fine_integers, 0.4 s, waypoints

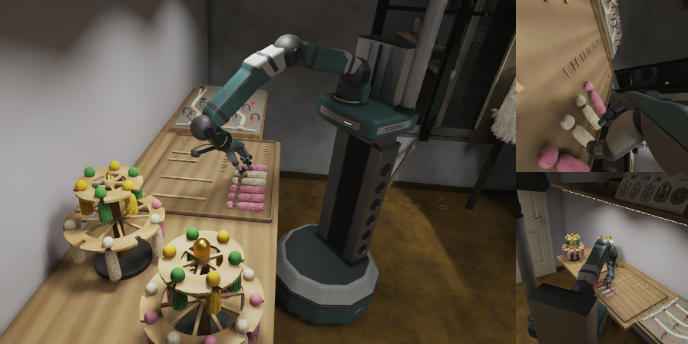R 528 38 61, -36 43 -83, -77 -64 0, 19, tips 15 23 125, 15 71 126, 6 43 74. Base. Camera 1049 901 658, -47 -72 -51, -85 52 6
52812,3822,6075,-25184,11871,7789,1937,1528,2294,12451,1507,7113,12583,612,4349,7401,0,0,0

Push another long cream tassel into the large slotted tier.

51638,5419,2325,-25457,11527,7830,1781,1468,2413,12452,1492,7057,12578,608,4353,7416,-2,0,0
